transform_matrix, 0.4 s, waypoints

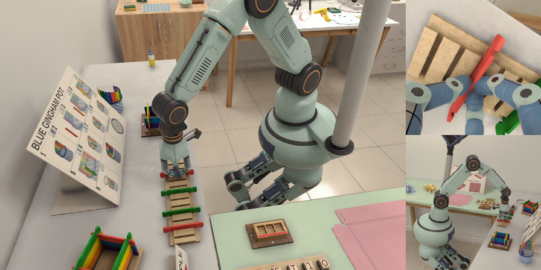R 432 166 33, 0 0 -100, 7 100 0, 0, tips 0 -11 146, 7 4 145, -4 4 146. Base. Camera 481 720 674, -18 -73 -66, -97 23 1
matrix: -0.998 0.069 -0.005 0.432 0.069 0.998 -0.002 0.166 0.005 -0.003 -1.000 0.033; gripper: 0.000; thumb: 0.000 -0.011 0.146; index: 0.007 0.004 0.145; middle: -0.004 0.004 0.146
base: 0.000 0.000 0.000

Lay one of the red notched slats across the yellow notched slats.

matrix: -0.998 0.069 0.014 0.433 0.069 0.998 0.002 0.166 -0.013 0.002 -1.000 0.064; gripper: 0.033; thumb: 0.000 0.017 0.127; index: -0.024 -0.014 0.117; middle: 0.026 -0.015 0.115
